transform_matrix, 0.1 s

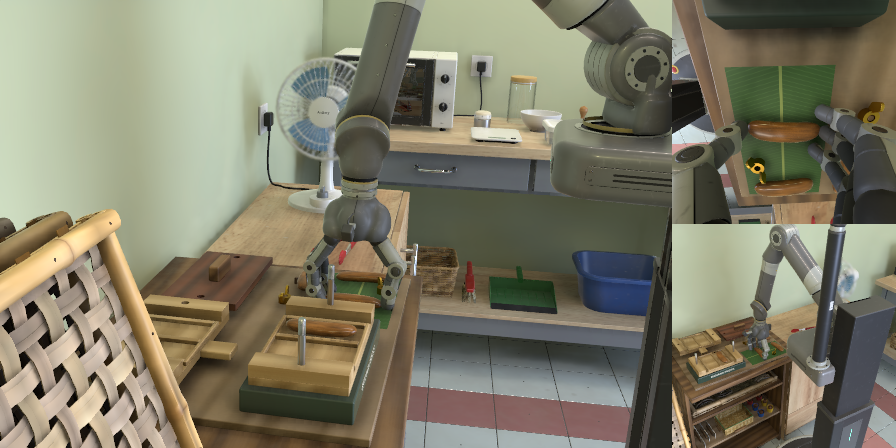R 469 133 35, 2 0 -100, 100 1 2, 97, tips 0 -61 176, 30 49 178, 0 59 178, -30 47 178. Base. Camera 185 1345 545, 24 -92 -30, -96 -26 3
matrix: -0.011 1.000 0.017 0.469 1.000 0.011 0.001 0.133 0.001 0.017 -1.000 0.035; gripper: 0.097; thumb: 0.000 -0.061 0.176; index: 0.030 0.049 0.178; middle: 0.000 0.059 0.178; ring: -0.030 0.047 0.178
base: 0.000 0.000 0.000

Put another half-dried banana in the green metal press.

matrix: -0.011 1.000 0.028 0.470 1.000 0.011 0.001 0.133 0.001 0.028 -1.000 0.033; gripper: 0.080; thumb: 0.000 -0.046 0.176; index: 0.030 0.045 0.178; middle: 0.000 0.045 0.178; ring: -0.030 0.044 0.178
